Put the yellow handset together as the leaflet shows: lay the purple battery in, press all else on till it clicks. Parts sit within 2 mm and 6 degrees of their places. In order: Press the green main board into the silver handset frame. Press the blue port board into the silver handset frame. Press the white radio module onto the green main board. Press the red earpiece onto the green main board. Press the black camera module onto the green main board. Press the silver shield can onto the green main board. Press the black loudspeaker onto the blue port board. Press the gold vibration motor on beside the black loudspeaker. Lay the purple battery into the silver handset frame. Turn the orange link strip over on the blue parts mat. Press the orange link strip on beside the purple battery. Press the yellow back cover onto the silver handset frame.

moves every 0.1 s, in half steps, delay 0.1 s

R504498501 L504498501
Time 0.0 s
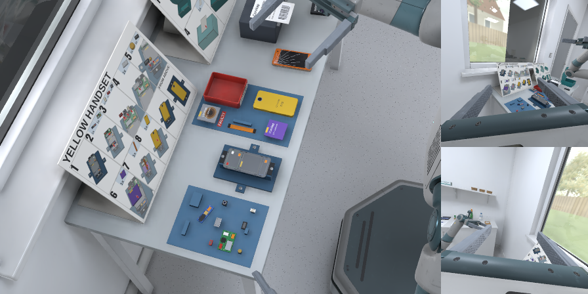C561 R509729427431507427427495568128e538790525 L478779320449507586582473551128e561844270

B497503500
B491511500
B482523500
L505498493 B473534500
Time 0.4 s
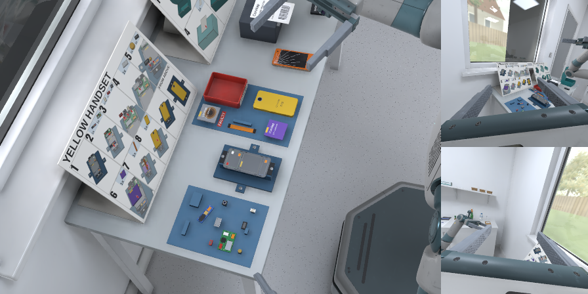C561 R510729425432507427427495568128e539790523 L480779318449507586582473551128e562844269

B465542500
B461546500
B460548500
B461547500
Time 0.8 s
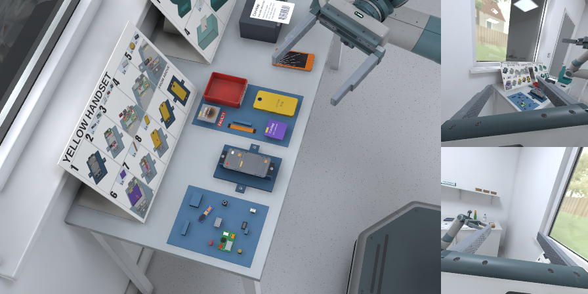C561 R520729402432507427427494568128e548790504 L490779296449507586582473551128e570844250

B465542500
B471535501
B479525501
B488514500
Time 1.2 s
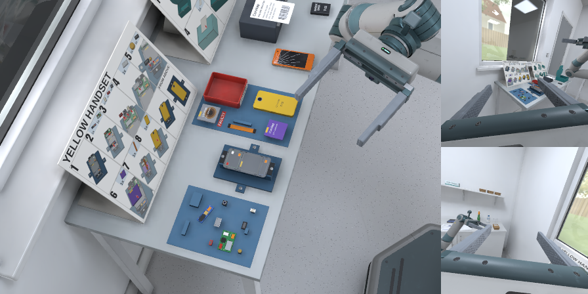C561 R530729381432507427427494568128e559790481 L499779275449507586582473551128e581844226

hold
hold
hold
hold
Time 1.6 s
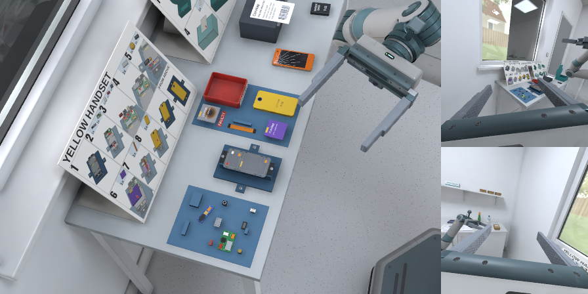C561 R529729382431507428427495568128e560790480 L499779275449507586582473551128e582844224

hold
hold
hold
hold
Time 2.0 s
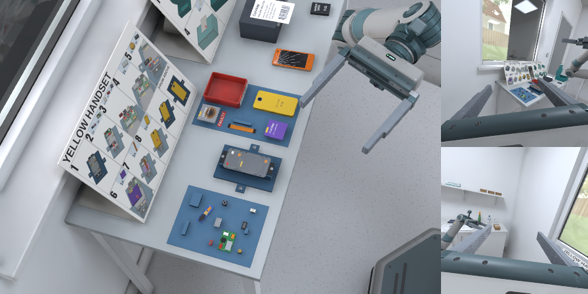C561 R530729380432507427427494568128e559790479 L500779274449507586582473551128e582844224

R486506503500506494460
R467516503502514488460
R442530502504524482460
R423546501505530476471
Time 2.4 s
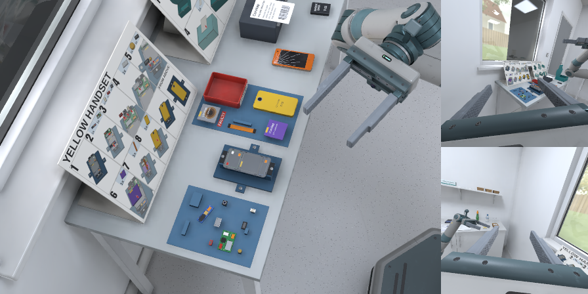C561 R525731381428512432431498572070e558788478 L500779274449507586582473551128e582844224

R408562500505532474500
R400576499504534472500
R401588495506534472500
R405598492506536472500
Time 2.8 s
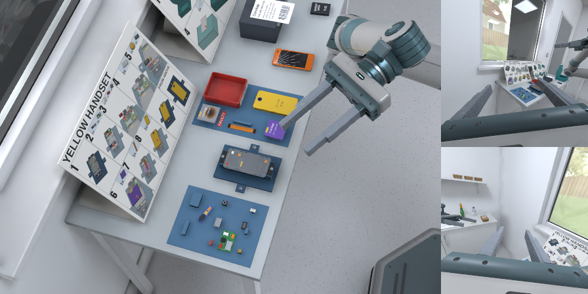C561 R511741380420523444444504582059e555788474 L499779274449507586582473551128e582844224

R412606489506536472500
R421614489506536472500
R430618489506534472500
R440622490506534472500e482518457
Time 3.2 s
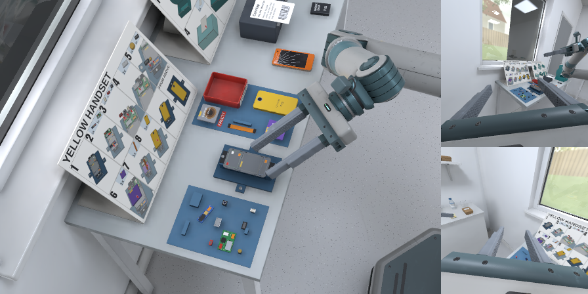C561 R496758378416538462462509592059e551791466 L499779274449507586582473551128e582844224

R450624492506534472500e488490481
R459626495506534472500e491474490
R469626503506534472500e493460497
R476628506504534472500e491454495
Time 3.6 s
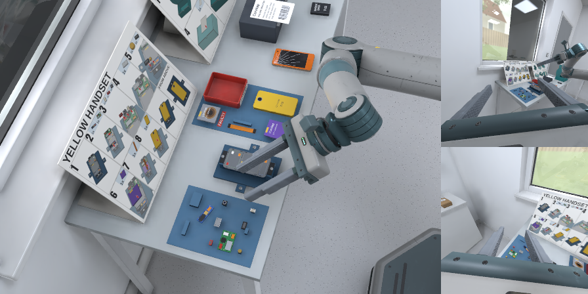C561 R486782376418554482485510598059e548790461 L499779274449507586582473551128e582844225

R483626511504534472500e490448492
R489626513504534472500e489450489
R492622516506534472500e486468475
R489616517506534472500e484480468
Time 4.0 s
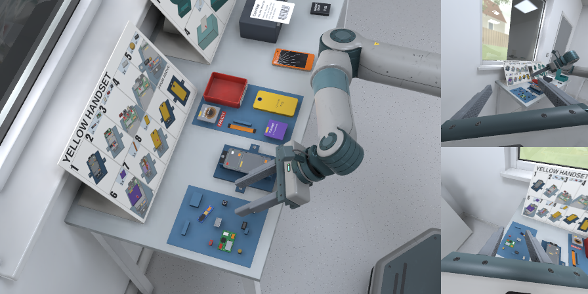C561 R484801378425566497503509600059e547783460 L499779274449507586582473551128e582844225

R482602513506534472500e480482456
R474584507504532472500e477490442
R473564503503528475500e479498443
R478544502503522480500
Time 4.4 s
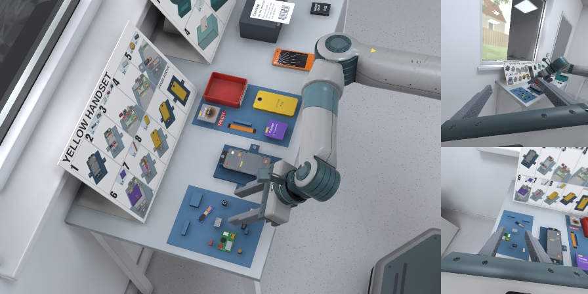C561 R479819380438578514525503597059e543780451 L499779274449507586582473551128e582844225

R487528501502514488500
R495516502500508494500 L504496501
R499506502501504498500
hold
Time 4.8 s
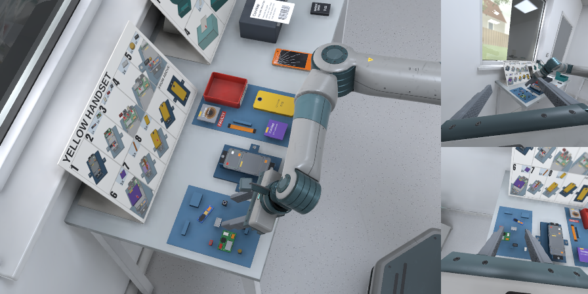C561 R477823380444581519532500595059e542781447 L499779274449507586582473551128e582844225

hold
R502498501
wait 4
R504496501
hold
hold
hold
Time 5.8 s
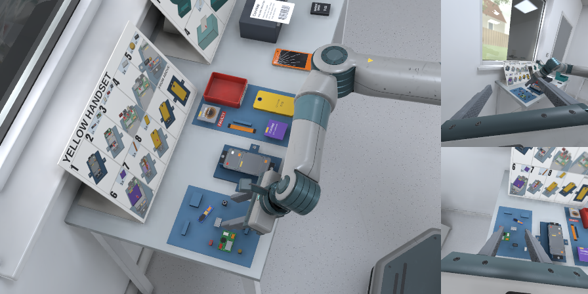C561 R477823380444581519532500595059e541781447 L499779274449507586582473551128e582844225

hold
R490520488
R478546474500498500500
R469578463
R468592465
